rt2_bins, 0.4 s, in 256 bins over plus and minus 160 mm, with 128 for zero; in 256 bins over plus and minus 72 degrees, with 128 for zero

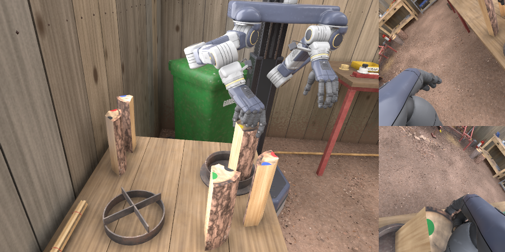R 622 -335 215, 0 0 -100, 78 63 0, 46, tips 14 4 125, 15 85 126, 6 45 63, -10 43 56, -22 42 51. L 465 -38 254, 0 0 -100, -100 0 0, 96, tips 15 12 123, 21 -106 124, 4 -106 125, -13 -107 122, -28 -104 102. Base. Camera 1267 -598 586, -87 11 -48, 10 99 5

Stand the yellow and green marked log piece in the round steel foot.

0 128 128 122 128 128 128 167 126 104 130 126 151 131 128 128 128 128 128 128 128 128 128 128 128 128 128 128 128 0 128 128 128 128 128 128 128 128 128 128 128 128 128 128 128 128 128 128
